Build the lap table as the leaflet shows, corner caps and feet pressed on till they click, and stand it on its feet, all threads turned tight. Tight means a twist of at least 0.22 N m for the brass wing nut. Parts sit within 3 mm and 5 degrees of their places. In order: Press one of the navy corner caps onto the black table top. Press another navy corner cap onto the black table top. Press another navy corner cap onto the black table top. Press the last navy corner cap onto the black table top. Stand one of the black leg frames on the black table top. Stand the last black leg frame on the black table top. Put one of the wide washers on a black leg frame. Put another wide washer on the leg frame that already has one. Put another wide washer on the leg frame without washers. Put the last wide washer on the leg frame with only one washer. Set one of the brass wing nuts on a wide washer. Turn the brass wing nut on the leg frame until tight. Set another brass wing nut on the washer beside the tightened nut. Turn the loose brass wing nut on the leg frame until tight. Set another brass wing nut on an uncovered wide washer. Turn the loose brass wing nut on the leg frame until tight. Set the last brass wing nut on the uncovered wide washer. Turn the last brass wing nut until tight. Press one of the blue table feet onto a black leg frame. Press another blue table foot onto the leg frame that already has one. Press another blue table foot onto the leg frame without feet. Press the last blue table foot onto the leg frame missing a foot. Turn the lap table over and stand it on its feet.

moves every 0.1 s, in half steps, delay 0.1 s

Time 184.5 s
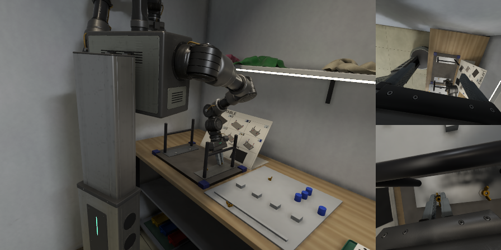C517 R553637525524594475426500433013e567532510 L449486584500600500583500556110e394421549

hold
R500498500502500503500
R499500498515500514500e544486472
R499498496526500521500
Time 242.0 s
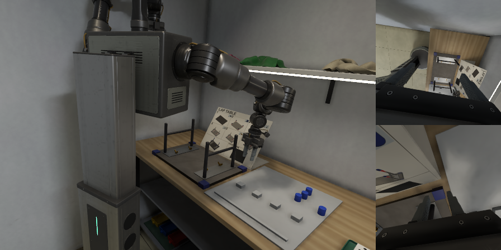C517 R591626524488599498552504415042e597534471 L449486584500600500583500556110e394422549

R574498395496548508500
R569498396498548508503
R570498393498550508500
R568498394498550508500
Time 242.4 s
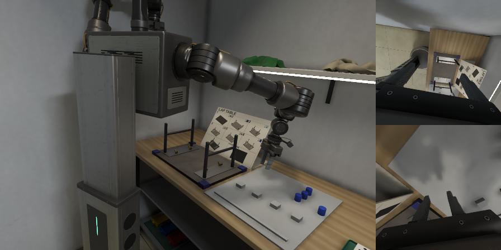C517 R607626502482598500518503402042e603532450 L449486584500600500583500556110e394422549

R570500393498550511500
R568500394500548510500
R568498394500550510500
R567498393498550508500
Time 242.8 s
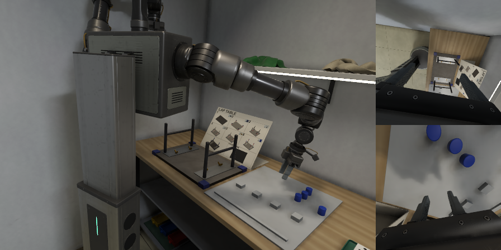C517 R621626480476597507482503402045e605530432 L449486584500600500583500556110e394422549

R564498392500550507500
R561498392502548506500
R560498393502548506500
R554502402502546506500
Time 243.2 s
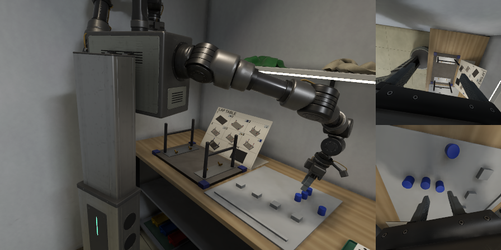C517 R634625457474595516448501415045e604528421 L449486584500600500583500556110e394422549

R541512423502540503500
R526520450501530502500
R511526478501516502500e496520512
R503526493500506500500e496520515
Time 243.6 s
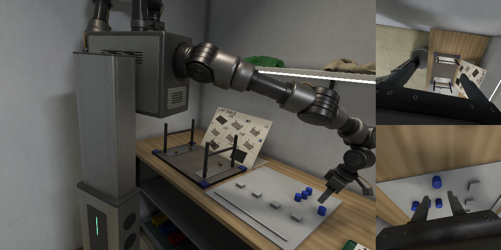C517 R643627440478594525425500433045e603531420 L449486584500600500583500556110e394422549

R502516499e498512511
R500508500
hold
hold
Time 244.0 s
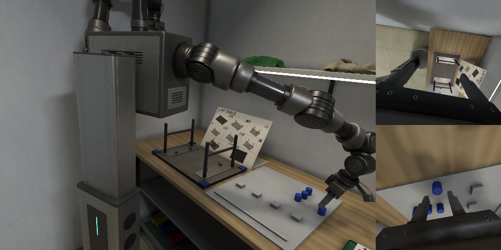C517 R643631439478594526424500435045e603533422 L449486584500600500583500556110e394422549

hold
hold
R501516502
R499532503501502502500
R501538504
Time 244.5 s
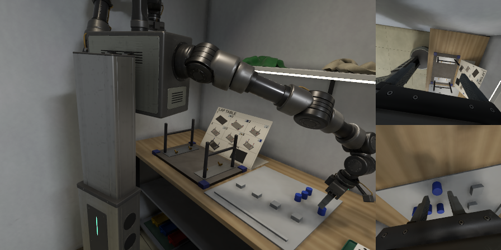C517 R643632439478594526424500435045e602535423 L449486584500600500583500556110e394422549

R501534502500502500491
R501524502
R500516500
R500508500
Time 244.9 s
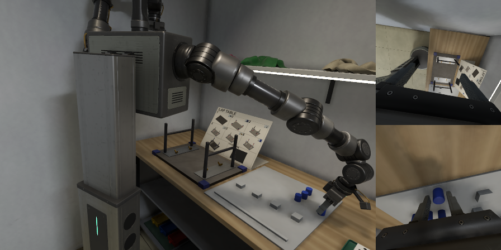C517 R643639440478594527423500436036e600542430 L449486585500600500583501556110e394422549

hold
R500500500
R500500500500500500465
hold
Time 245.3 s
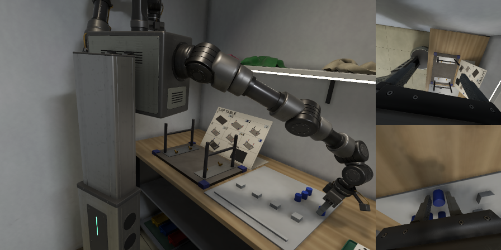C517 R643640440478594527423500436036e600543431 L449486584500600500583500556110e394422549

hold
hold
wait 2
R498484501
R492468506498500501500
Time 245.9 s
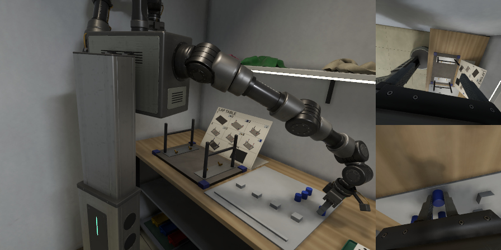C517 R643640440478594527423500436026e600543431 L449486584500600500583500556110e394422549

R471456518496496505500e516448445
R444454539492492510500e511444429
R421454555489490512500e509450435
R405460566489488515500
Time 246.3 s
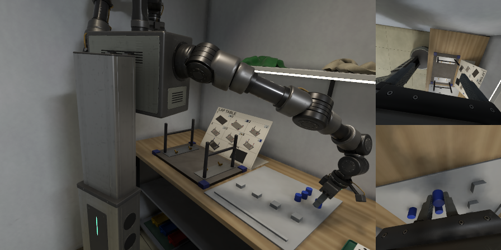C517 R638633444475594523424496435026e602534421 L449486584500600500583501556110e394422549

R399464572490490514500
R396466575491492511500
R395468573491494508500
R396466572492494506500
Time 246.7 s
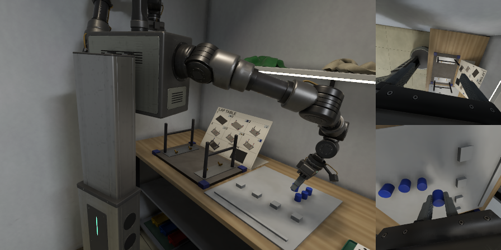C517 R618625459465593514430484430026e603528415 L449486584500600500583501556110e394422549

R396466572495496503500
R396466572496496501500
R395466570
R396466572497498499500e506506540
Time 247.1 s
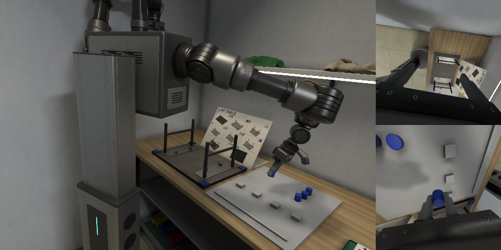C517 R597618474464593508433480429026e603528417 L449486584500600500583500556110e394422549

R398466571e508502553
R398466571e508498565
R399468568500500500500e507496573
R398468571e504496587
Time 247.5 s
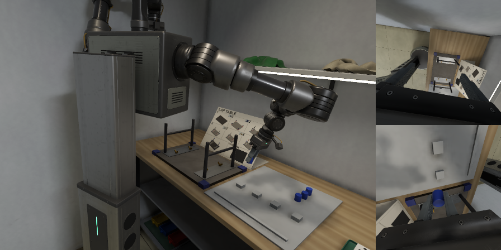C517 R576611489464593507433480428026e605529427 L449486584500600500583500556110e394422549

R395468570e498500596
R397468569500500500500e495494601
R397470569502502499500e488494608
R399470568503502498500e481488613
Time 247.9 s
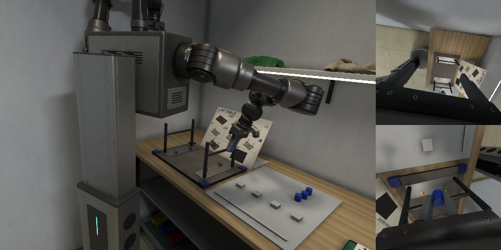C517 R555604504465593507433480428026e605528446 L449486584500600500583500556110e394422549

R399470568503502498500e472490617
R397470569503502498500e463490618
R395474570504504499500e452482621
R394474571506504498500e442480620
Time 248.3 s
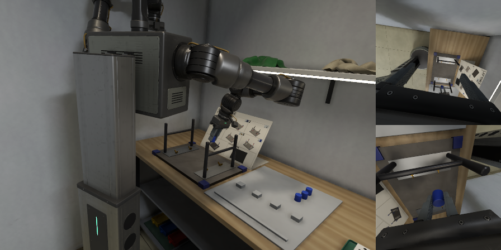C517 R534598518467594509432483429026e600526471 L449486584500600500583500556110e394422549

R397476569508504497500e432488613
R394476569508504497500e423486610
R394474569508504497500e414468608
R394474569508506497500e410458602
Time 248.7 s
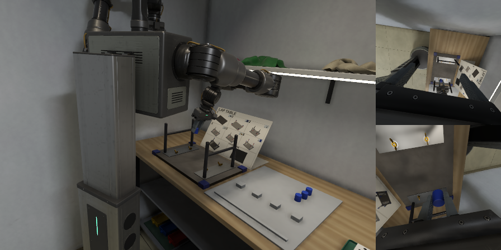C517 R512593534469594514429488430026e586523495 L449487584500600500583500556110e394422549

R395474570509506496500
R397472569508506494500
R399472565508506494500e388464573
R403478560508508494500e390454562
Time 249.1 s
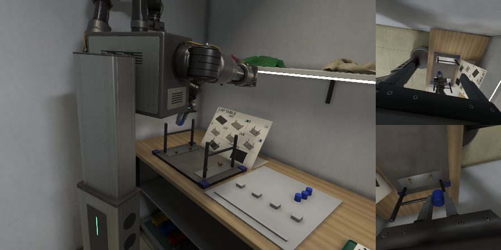C517 R490588549473594521426494433026e566515516 L449486584500600500583501556110e395422549

R422488549507506495500e409466544
R445500536505504497500e433488527
R474514518e466508511
R492522506e488512504
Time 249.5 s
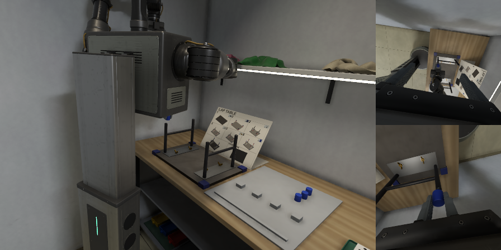C517 R473585560478594525423499436026e546509526 L448487585500600500583500556110e394422549

R502518499e502514499
R502510499
hold
R500502500
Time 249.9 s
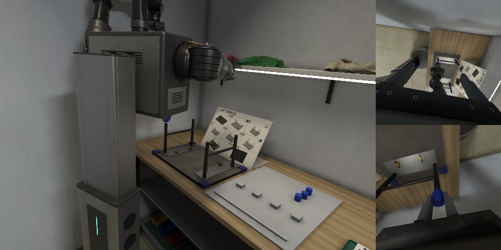C517 R472589561478594526423500436026e545511526 L449486584500600500583501556110e394422549

hold
hold
hold
hold
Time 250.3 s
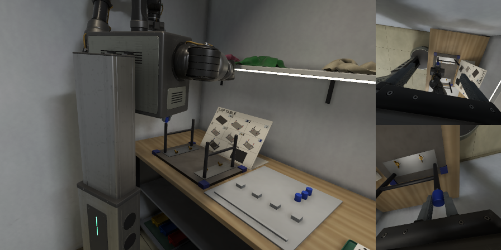C517 R472589561478594526423500436026e545512526 L448486584500600500583500556110e394422549

hold
R499502498
R500506500
R500510500
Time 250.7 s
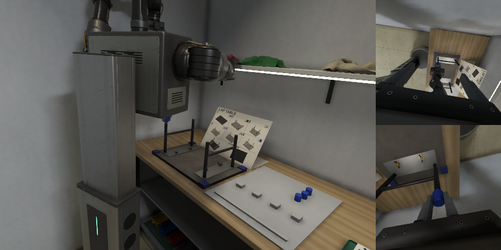C517 R472589560478594526423500436026e545512526 L448486584500600500583500556110e394422549

R500510500
R500510500
R500510500
R500512500
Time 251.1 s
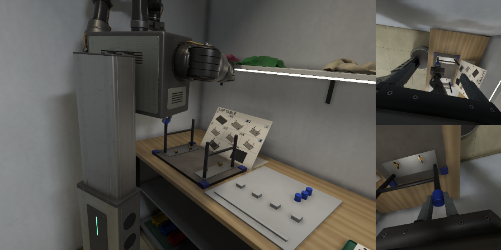C517 R472591561478594526423500436026e545513526 L449486584500600500583500556110e394422549

R502512499
R502512499
R502512499
R502512499
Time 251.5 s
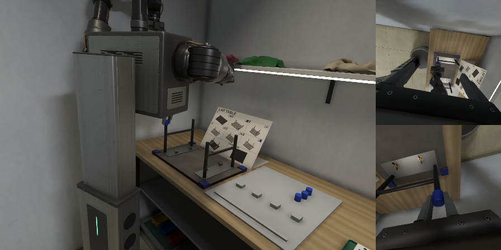C517 R472594561478594526423500436026e545515526 L448486584500600500583500556110e394422549

R502512499
R502512499
R502512499
R502512499
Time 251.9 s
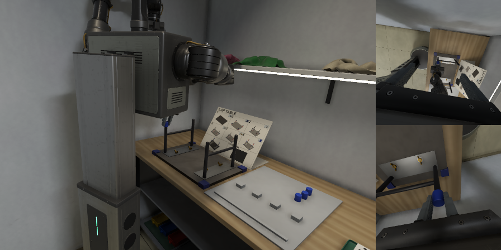C517 R472596561478594526423500436026e545517526 L448486584500600500583500556110e394422549

R502518499
R502522499
R502528499499500498500
R502532499
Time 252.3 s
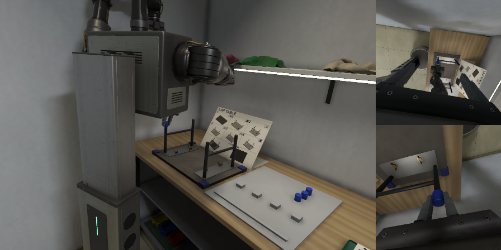C517 R472596561477593527423500436026e545518526 L448486584500600500583500556110e394422549

R501500502497500499500
hold
hold
hold
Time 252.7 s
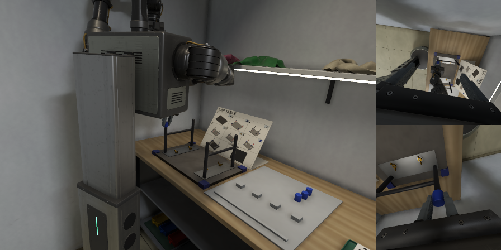C517 R472596561478594527423500436026e545518526 L448487585500600500583500556110e394422549

hold
hold
R502500499499500498514
hold
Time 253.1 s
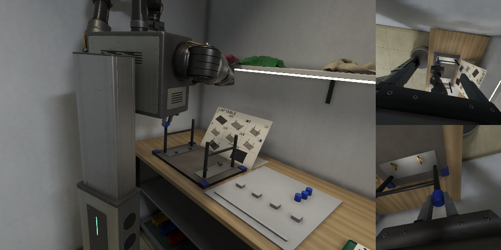C517 R472596561478594527423500436026e545518526 L448486584500600500583500556110e394422549

R500500500
hold
R497492499
R499474498
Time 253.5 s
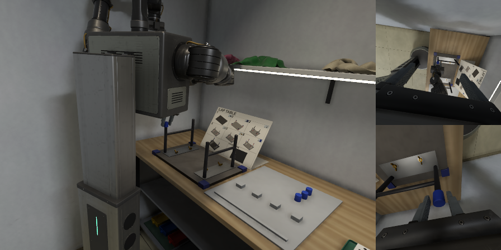C517 R472596561478594527423500436040e544518526 L449486584500600500583500556110e394422549

R503464498501502502500
R510468493502504503500
R522484480503504508500
R546506458506506513500
